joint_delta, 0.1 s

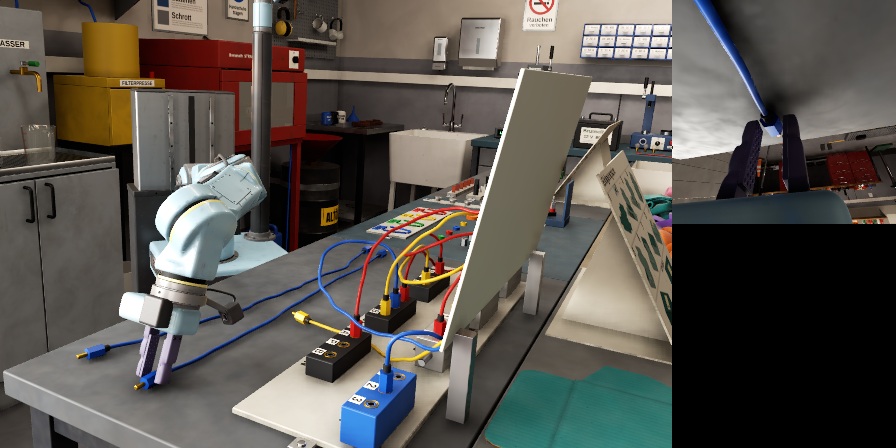R joints 1 77 -66 32 29 83 4, 794 -235 19, 20 -30 -93, 83 55 1, 21. Torso joints 456. Camera 1506 -349 393, -87 43 -24, 43 90 4

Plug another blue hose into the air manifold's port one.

R500502503506503491500500
